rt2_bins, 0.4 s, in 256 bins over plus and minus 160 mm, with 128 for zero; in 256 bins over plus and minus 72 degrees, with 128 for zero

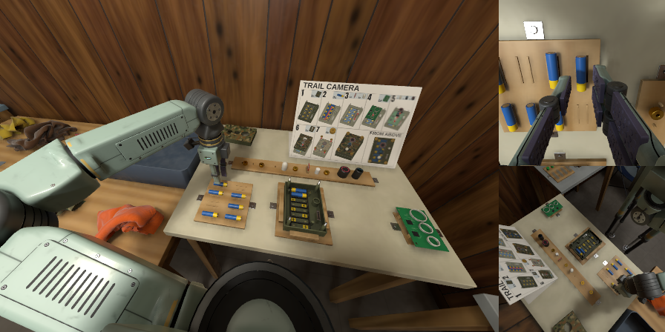R 590 171 61, 0 0 -100, 100 -4 0, 24. Base. Camera 236 12 489, 69 10 -71, 15 -99 0

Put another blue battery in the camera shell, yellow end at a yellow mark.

0 128 128 123 128 128 129 203 128 128 128
